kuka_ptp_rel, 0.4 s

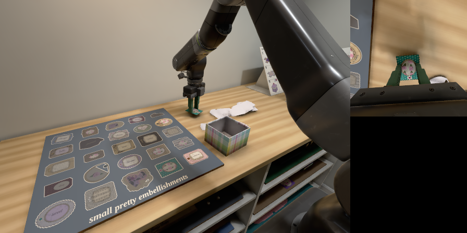R joints 4 59 61 0 60 -23, 686 -105 35, 0 0 -100, 34 -94 0, 35. Torso joints 461. Base. Camera 84 320 403, 77 -41 -49, -48 -88 -1

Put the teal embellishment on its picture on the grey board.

PTP_REL {A1 -2.13, A2 -5.10, A3 5.76, A4 0.07, A5 -0.61, A6 12.06}
GRIP(32.4)
